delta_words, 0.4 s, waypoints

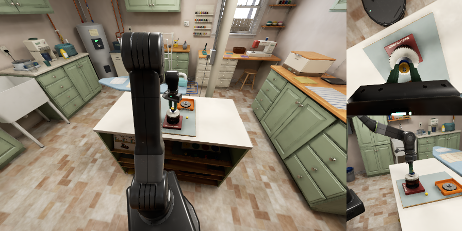R -2 507 642, 0 100 0, -88 0 47, 28. Camera 669, 0 67 74, 100 0 0

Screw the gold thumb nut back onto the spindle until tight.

R left 1 cw 31 close 28
